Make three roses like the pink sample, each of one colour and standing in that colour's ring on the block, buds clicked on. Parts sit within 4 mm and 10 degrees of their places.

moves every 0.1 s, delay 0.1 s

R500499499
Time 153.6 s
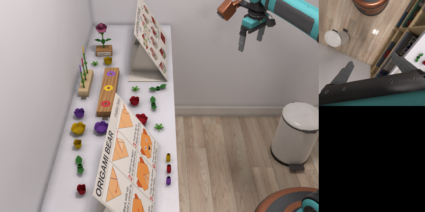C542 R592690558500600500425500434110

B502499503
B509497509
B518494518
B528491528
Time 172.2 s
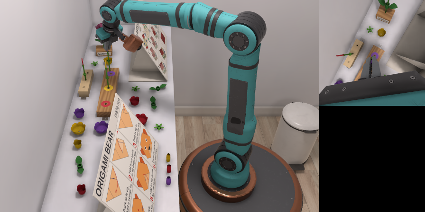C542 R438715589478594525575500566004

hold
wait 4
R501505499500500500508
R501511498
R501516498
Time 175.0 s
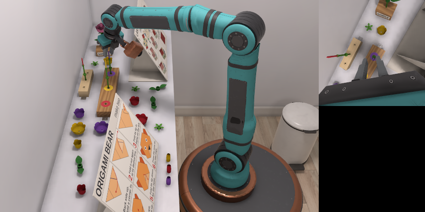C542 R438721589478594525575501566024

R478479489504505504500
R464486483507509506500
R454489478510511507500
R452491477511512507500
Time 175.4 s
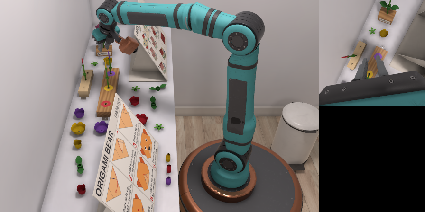C542 R433714586476593529579501562024

R454492478510511506500
R461495482509508506500
R468501487508505505500
R476503492507503504500
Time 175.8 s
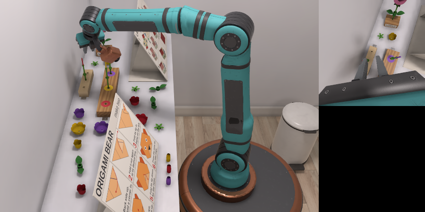C542 R417712579475587543586500551024

R484503497506501503500
R491502499
hold
hold
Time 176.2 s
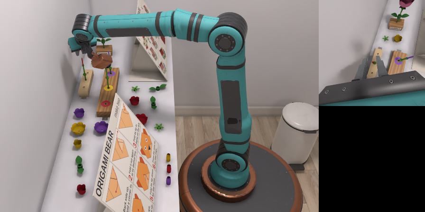C542 R410713577473582550587500549024

hold
hold
hold
R501498499
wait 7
R501499500
hold
hold
R501508500
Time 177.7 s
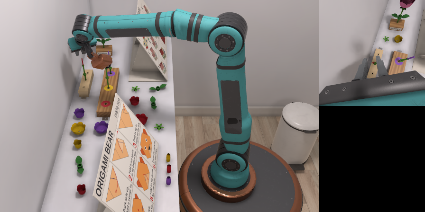C542 R410713577472582550587500549024

R501517500
R501525500
R501527499
R501525499
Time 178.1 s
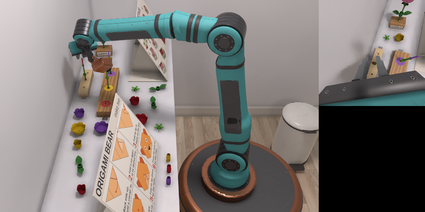C542 R410719578472582550587500549024

R501521499
R501514499
hold
hold
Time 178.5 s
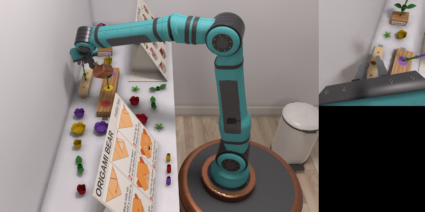C542 R410726577472582550587500549024

hold
R501499500500500501475
hold
hold
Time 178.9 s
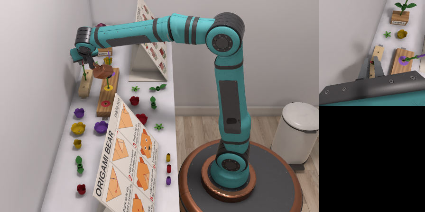C542 R410726577472582550587500549004

R501498499500500500500
hold
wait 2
R501490500
R501480500
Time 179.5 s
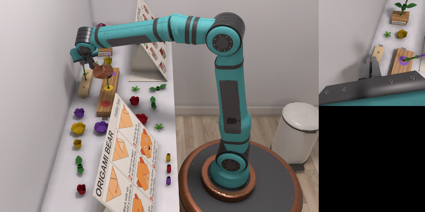C542 R410726577472582550587500549004

R501471499
R501468498
R505471494
R510477488
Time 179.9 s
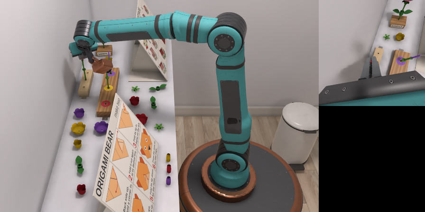C542 R410718577472582550587500549004

R520483475
R528489463
R535492450
R540493442
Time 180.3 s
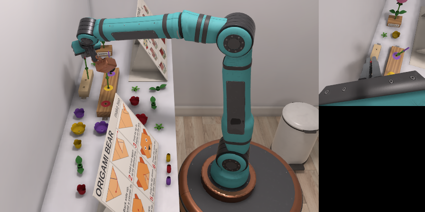C542 R416712569471582550587500549004

R540495440
R539498442
R534502449
R529505455
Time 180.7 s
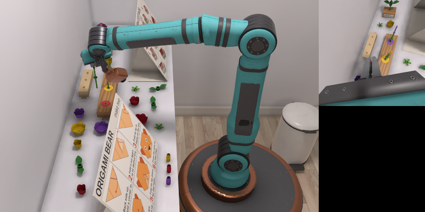C542 R429711550471581550587500549004

R524506464
R520506471
R514505479
R510504485
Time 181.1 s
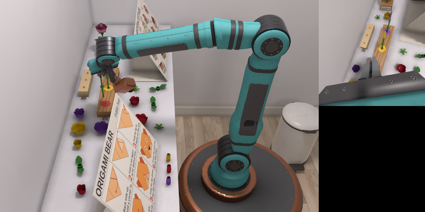C542 R437713538472582550587500549004

hold
hold
hold
hold
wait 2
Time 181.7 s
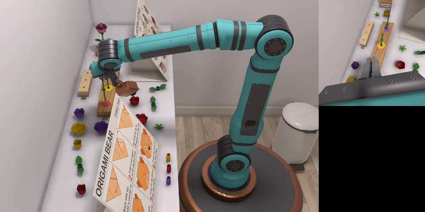C542 R439714535472582550587500549004

hold
R501506500501500500508
R501512500
R501517499
R501517499500500500508
R501516499
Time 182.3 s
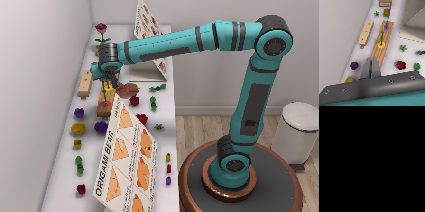C542 R439718535472581551587500549004

R501516499499500501500
R500516499
R500514499
R500510499
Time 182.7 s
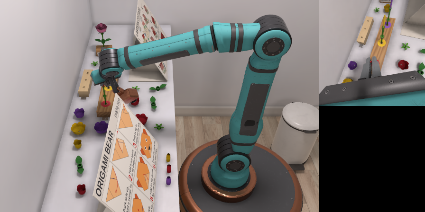C542 R439724535471582550587501549004

R501505499500500500508
hold
hold
hold
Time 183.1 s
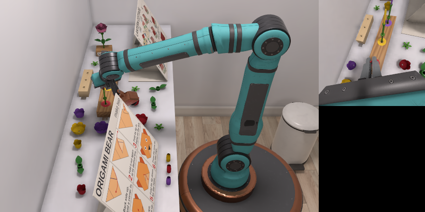C542 R439726535471581550587500549004

hold
hold
R500499500499500500520
hold
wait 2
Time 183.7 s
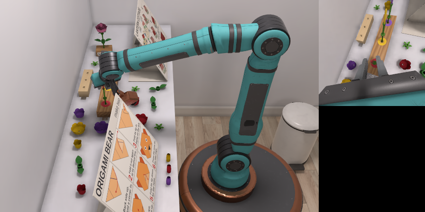C542 R438726535472582550587501549024

R501493500
R501484500
R501474500
R502467500
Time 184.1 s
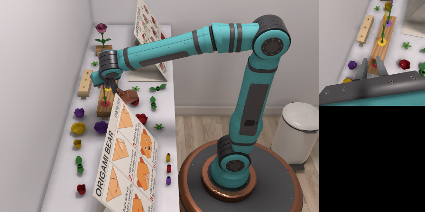C542 R438724535471582550587501549024

R508468501499502500500
R519475503497504499500
R533487506494506497503
R546499508491508495500
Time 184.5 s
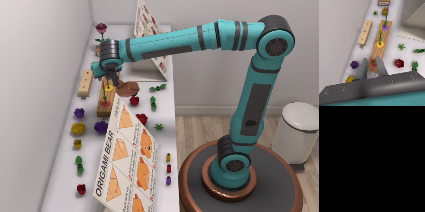C542 R442714535473583549588501547024

R554515508488510494503
R557531506484512493500
R560543506481513493500
R561549505479513493500
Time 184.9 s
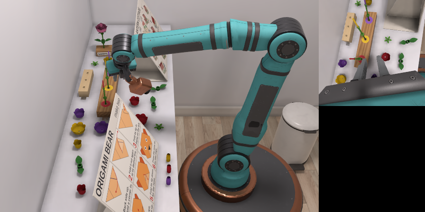C542 R459720538484591539593501536028

R562550505479513493500
R560549504479513494500
R554544504481512495500
R546538503484510496500
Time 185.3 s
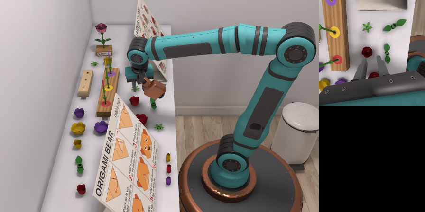C542 R479737540495598517598501522028

R536530502487508497500
R527522501490506498500
R518514501493504498500
hold
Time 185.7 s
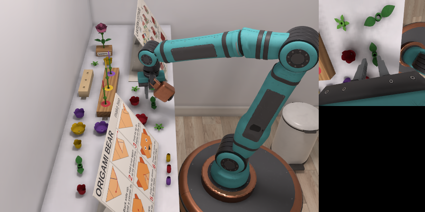C542 R490747540499600502599501513028

hold
hold
hold
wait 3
R501510500
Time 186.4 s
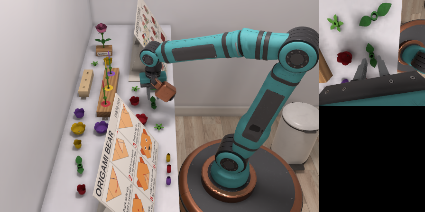C542 R492749541500600500599500512028

R501519499500501501500
R500525499
R500523499
R500514500
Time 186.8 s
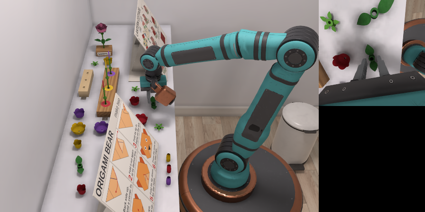C542 R492755540500600500599500511028

R501507500
hold
R501499499500500500497
R501499499500500500496
hold
R501499500
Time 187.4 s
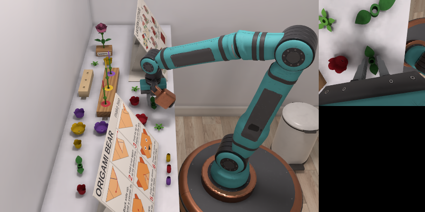C542 R492757540500600500599500511028

hold
R501499500500500500497
hold
R501499500500500500497
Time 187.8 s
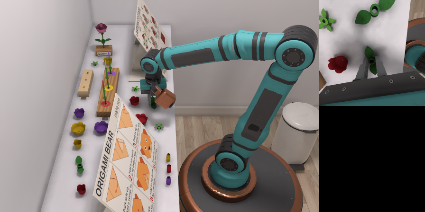C542 R492757540500600500599500511021

hold
R500499500500500500497
hold
hold
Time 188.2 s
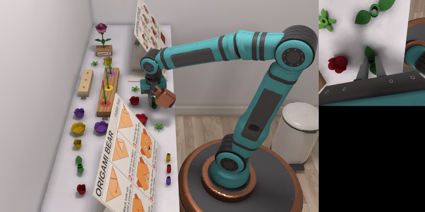C542 R492757540500600500599500511018

R501499500500500500496
R501499500500500500509
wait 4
R500490500500501501500
R499480502500503501500
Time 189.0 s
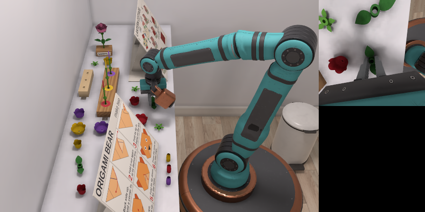C542 R492757540500600500599500511018

R493472506501512500500
R486469512501523500500
R477468518502534500500
R472466523502542500500
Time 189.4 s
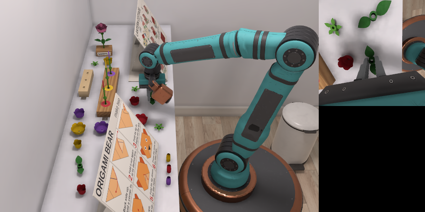C542 R490750542500600501600500500018

R468463524502546499500
R466461525502548499500
R466459524502548499500
R466458524502549499500
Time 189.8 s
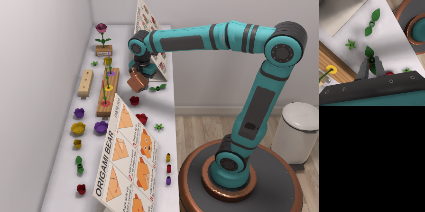C542 R479738550502600502587499451018

R468458525502549499500
R469458527501549499500
R470458529501549500500
R471460530501548500500
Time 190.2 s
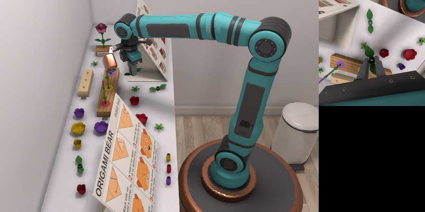C542 R468725558505600502547500412018

R470464528501547500500
R468469523501544501500
R464475516501539503500
R463481508501534504500
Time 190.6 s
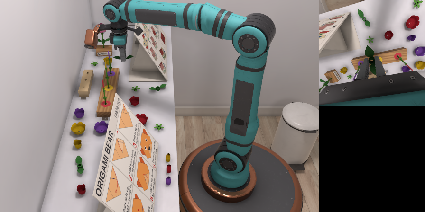C542 R458713568505600500494500400018

R465486503501528504500
R470490500501523503500
R478493499501517502500
R485495499501511502500
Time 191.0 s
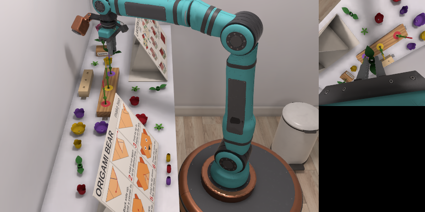C542 R446707570501600499459500409018

R493496499501506501500
hold
hold
hold
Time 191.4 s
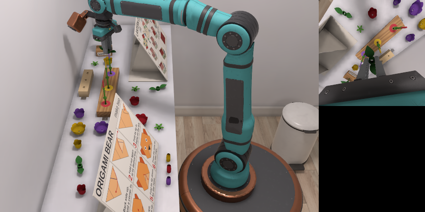C542 R442706570500600500450500413018

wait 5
R497500489
R495502480
R494508477
R495514481500500501500
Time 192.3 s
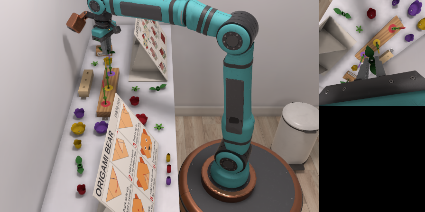C542 R441707568500600500450500413018

R497520488
R499523494
R501524497
R501523498
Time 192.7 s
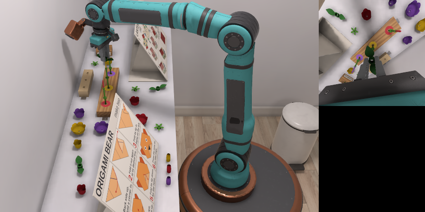C542 R439713563500600500450500413018

R501520498
R501517498
R501515498
R501514499
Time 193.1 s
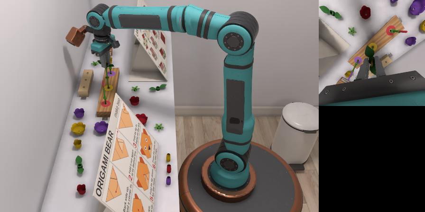C542 R439720562500600500450500413018

R500518498
R500521498500501500500
R500523497
R501521498
